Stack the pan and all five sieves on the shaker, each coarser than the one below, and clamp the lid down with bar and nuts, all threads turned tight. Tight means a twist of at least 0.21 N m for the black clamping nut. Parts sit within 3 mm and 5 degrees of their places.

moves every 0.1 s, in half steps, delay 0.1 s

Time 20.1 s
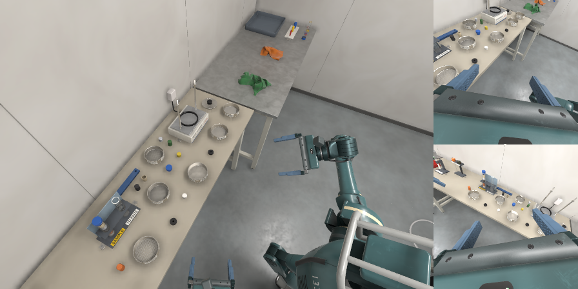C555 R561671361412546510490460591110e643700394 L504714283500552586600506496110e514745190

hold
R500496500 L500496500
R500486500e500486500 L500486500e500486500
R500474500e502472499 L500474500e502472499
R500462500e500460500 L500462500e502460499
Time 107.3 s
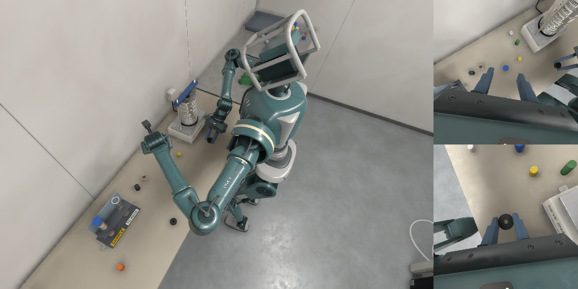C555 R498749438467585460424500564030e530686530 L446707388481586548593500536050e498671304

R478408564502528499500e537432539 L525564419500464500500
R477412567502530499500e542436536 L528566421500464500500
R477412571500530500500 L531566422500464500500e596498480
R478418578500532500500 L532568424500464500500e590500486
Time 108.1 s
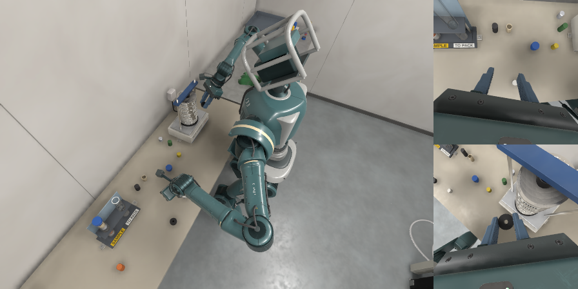C555 R489712470453586479460501592030e551661545 L457736354459585531561500579050e537672294

R477442601503538501500 L533568421500464500500
R476446599502538499500 L531566422499464498500
R478452595500536500500 L529562428499466498500
R483464579500530500500 L523550440498472501500
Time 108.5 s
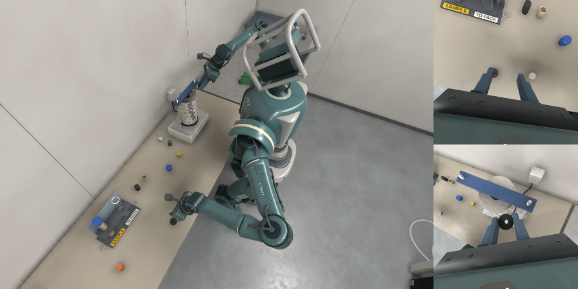C555 R485699491449586493487501599030e563657549 L464750338452586520538500593050e550672295

R488474558500520500500 L517536459498480501500
R494486531502512499500 L508520477500490500500
hold
hold
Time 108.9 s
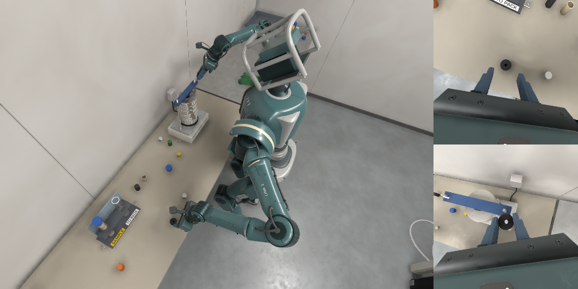C555 R483695501449586500500500600030e568656550 L467757330450585514526500597050e556675297

hold
hold
R496502500
R491502500
R488502499
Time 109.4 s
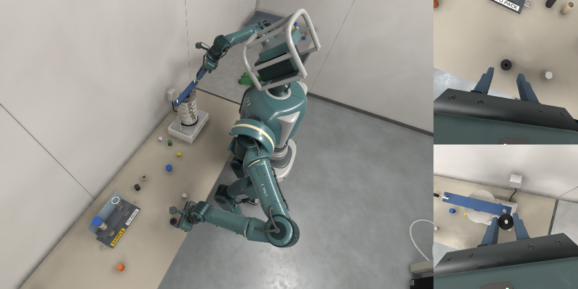C555 R482695501449586500500500600030e567656550 L467757330450586514526500597050e556674297

R487502498
R488502499
R488502499
R490502498
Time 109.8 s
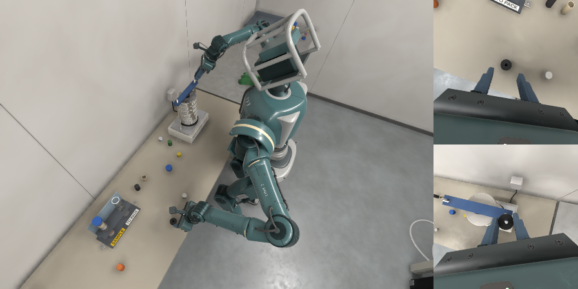C555 R480695501449586500500500600030e565656549 L467757330450586514526500597050e556674297

R490502498
R488502499
R488502499
R491502500
